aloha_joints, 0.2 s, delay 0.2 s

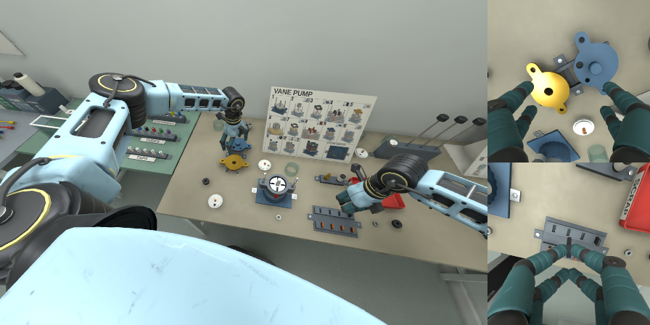R joints 85 61 -106 117 -101 73 -60, 408 -230 912, 0 0 -100, 47 -88 0, 0, tips 19 -8 130, 19 8 131, -19 5 130, -19 -5 130. L joints 86 38 -110 76 -87 67 20, 542 234 881, 0 0 -100, 95 -31 0, 88, tips 19 52 131, 19 -52 131, -19 -53 131, -19 53 131. Torso joints 756. Base. Head 21 57. Camera 119 25 1443, 51 20 -84, 37 -93 0
[1.506, 0.666, -1.928, 1.328, -1.524, 1.173, 0.350, 0.79, 0.019, 0.052, 0.131, 0.019, -0.052, 0.131, -0.019, -0.053, 0.131, -0.019, 0.053, 0.131, 1.492, 1.061, -1.842, 2.041, -1.770, 1.281, -1.042, 0.00, 0.019, -0.008, 0.130, 0.019, 0.008, 0.131, -0.019, 0.005, 0.130, -0.019, -0.005, 0.130, 0.756, 0.000, 0.000, 0.000, 0.374, 0.991]

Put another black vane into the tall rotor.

[1.506, 0.666, -1.928, 1.328, -1.524, 1.172, 0.349, 0.79, 0.019, 0.052, 0.131, 0.019, -0.052, 0.131, -0.019, -0.053, 0.131, -0.019, 0.053, 0.131, 1.630, 0.835, -1.717, 2.056, -1.585, 1.469, -1.415, 0.00, 0.019, 0.006, 0.124, 0.019, -0.015, 0.118, -0.019, -0.016, 0.118, -0.019, 0.016, 0.118, 0.756, 0.000, 0.000, 0.000, 0.374, 0.991]
